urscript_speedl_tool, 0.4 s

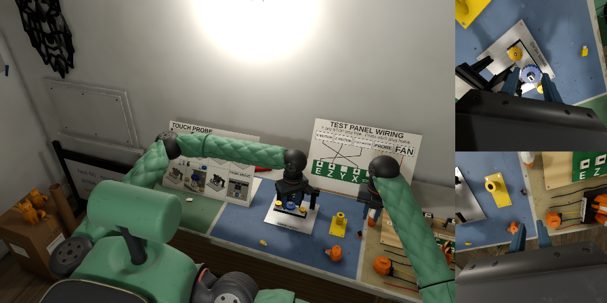R 443 912 827, 0 100 0, 92 0 -38, 23. L 195 973 961, 0 100 0, -94 0 -35, 45. Base. Camera 1078, -3 60 80, 100 5 0

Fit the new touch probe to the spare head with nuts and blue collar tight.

speedl(in_tool([0.000, 0.000, 0.000, 0.00, 0.00, 0.00]), a=5) # right
rq_move(202) # right
speedl(in_tool([0.000, 0.000, 0.001, -0.01, 0.00, -2.04]), a=5) # left
rq_move(151) # left
set_base([0.000, 0.000, 0.000])
